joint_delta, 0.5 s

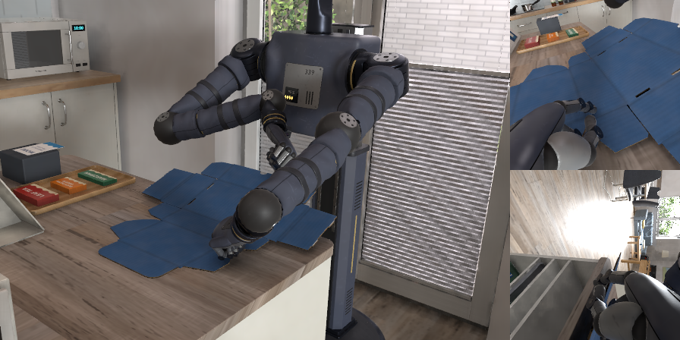R joints 56 15 -87 139 16 -90 4, 339 67 934, 67 -7 -74, 1 100 -8, 0, tips 33 78 94, 30 110 121, 5 40 64, -10 37 59, -22 37 55. L joints 73 12 -54 10 95 -106 -83, 585 205 868, -45 -5 -89, -1 100 -5, 0, tips 33 -78 95, 32 -114 119, 5 -40 64, -10 -38 58, -22 -38 54. Torso joints 678. Base. Camera 1328 833 1379, -73 -60 -32, -64 77 2

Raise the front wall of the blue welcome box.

R573511669469662505481500t500500500i499500500m500500501r500500500l500500500 L507484489470487510488500t501501501i491510504m500500500r500500500l500500500 B500500500
